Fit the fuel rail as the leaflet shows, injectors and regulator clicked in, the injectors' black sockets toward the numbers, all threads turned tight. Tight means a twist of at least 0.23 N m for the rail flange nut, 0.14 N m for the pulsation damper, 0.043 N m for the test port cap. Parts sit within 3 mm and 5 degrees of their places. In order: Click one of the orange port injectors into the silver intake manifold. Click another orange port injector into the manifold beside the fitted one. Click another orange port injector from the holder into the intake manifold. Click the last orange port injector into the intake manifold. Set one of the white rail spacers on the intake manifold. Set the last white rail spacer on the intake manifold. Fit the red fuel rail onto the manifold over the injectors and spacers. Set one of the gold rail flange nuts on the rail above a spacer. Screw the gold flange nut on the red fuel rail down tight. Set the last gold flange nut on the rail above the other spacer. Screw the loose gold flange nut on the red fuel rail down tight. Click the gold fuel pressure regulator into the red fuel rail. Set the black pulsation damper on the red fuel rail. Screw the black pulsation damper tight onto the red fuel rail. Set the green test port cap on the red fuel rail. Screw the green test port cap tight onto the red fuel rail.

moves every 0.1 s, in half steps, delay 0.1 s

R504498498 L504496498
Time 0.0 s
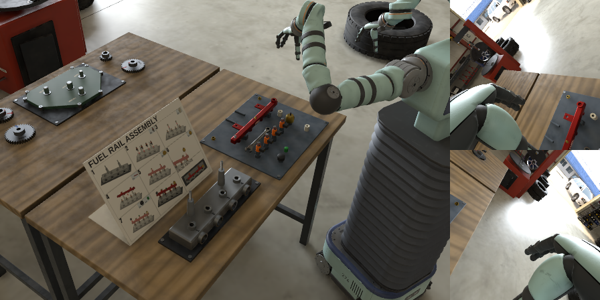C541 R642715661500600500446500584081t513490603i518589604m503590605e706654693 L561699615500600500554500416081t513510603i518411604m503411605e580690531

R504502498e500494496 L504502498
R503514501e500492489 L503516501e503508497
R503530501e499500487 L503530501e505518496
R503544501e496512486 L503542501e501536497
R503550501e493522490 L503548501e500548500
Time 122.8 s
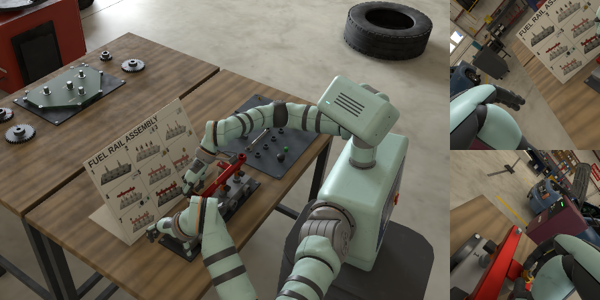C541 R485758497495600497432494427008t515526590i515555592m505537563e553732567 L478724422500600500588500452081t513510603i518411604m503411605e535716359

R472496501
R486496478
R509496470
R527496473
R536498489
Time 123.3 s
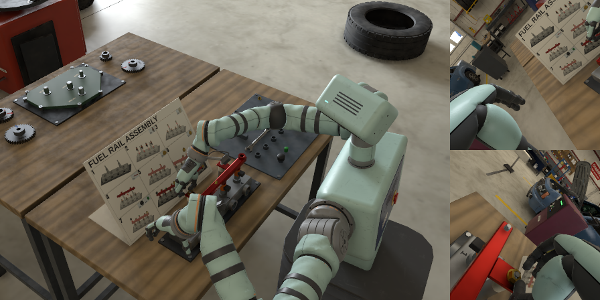C541 R480758497495600498431495428008t511524591i515554592m505537563e551730563 L477724424500600500588500452081t513510603i518411604m503411605e534716359

R537500504t507502499
R514500522
R492498532t501500500
R477496523t499500500
R468498516
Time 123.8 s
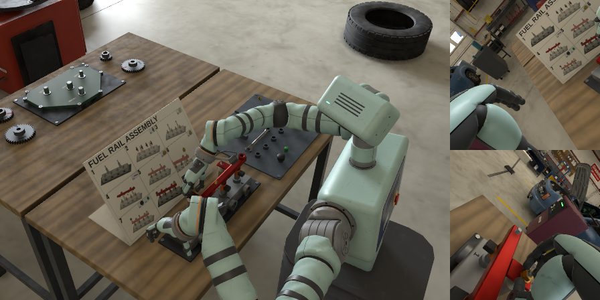C541 R485758497495600497432494427008t515525590i515556592m505537563e553731567 L478724422500600500588500452081t513510603i518411604m503411605e535716359

R479498507
hold
hold
hold
hold
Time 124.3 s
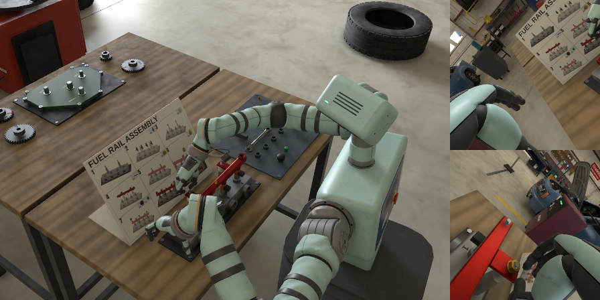C541 R480758500495600497431495427007t514525590i515554592m505537563e552731565 L477724423500600500588500452081t513510603i518411604m503411605e534716359

hold
hold
hold
R503496501
hold
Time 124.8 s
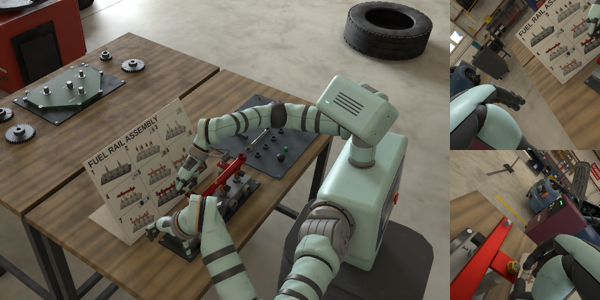C541 R480758500495600498431495427007t514525590i515554592m505537563e552731565 L477724423500600500588500452081t513510603i518411604m503411605e534716359

hold
hold
R501498487
R501496473
R515496474
R531498480
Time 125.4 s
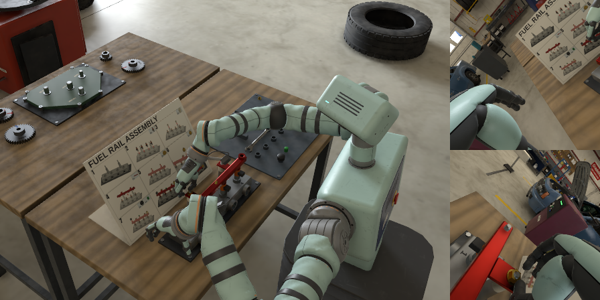C541 R480758497495600498431495428009t511524591i515554592m505537563e551730563 L477724423500600500588500452081t513510603i518411604m503411605e534716359

R536500493
R534500507t508501500
R513498525t504501500
R492498532t501500500
R474498525t499500500
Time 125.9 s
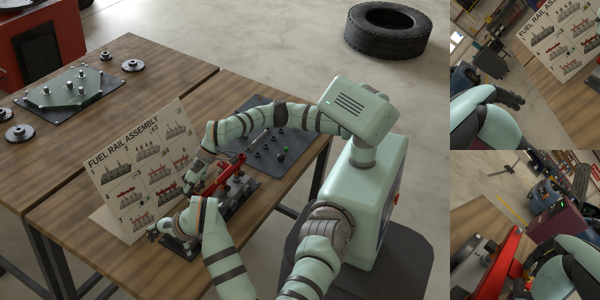C541 R485758497495600497432494427008t516525591i515555592m505537563e553731567 L478724422500600500588500452081t513510603i518411604m503411605e535716359

R463498516
R475498493
R494496472
R517494469
R534494477
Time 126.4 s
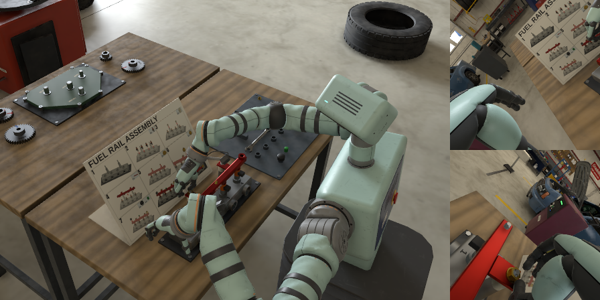C541 R479758497495600498431495428009t512524591i515554592m505537563e551730563 L477724424500600500588500452081t513510603i518411604m503411605e534716359

R538498492t504502499
R533498510t507503498
R509498526
R490498533t501500500
R475498524
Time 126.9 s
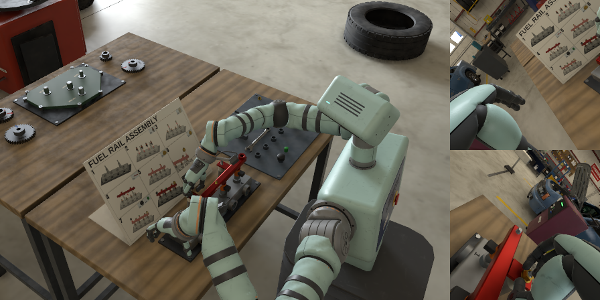C541 R485758497495600497432494427008t515525590i515555592m505537563e553731567 L478724423500600500588500452081t513510603i518411604m503411605e535716359

R465500515
R475498493
R495496474
R517494469
R533496475
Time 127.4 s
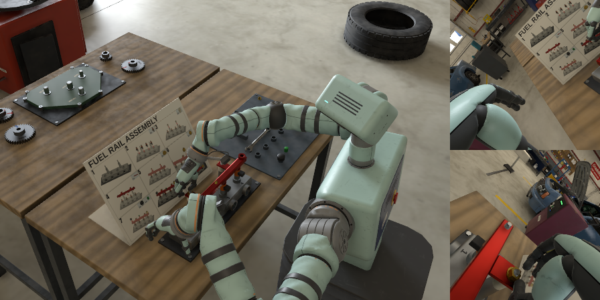C541 R479758497495600498431495428009t512524591i515554592m505537563e551730563 L477724424500600500588500452081t513510603i518411604m503411605e534716359

R535498491t504502499
R529498511t505503498
R510498528
R492498532t501500500
R475498524
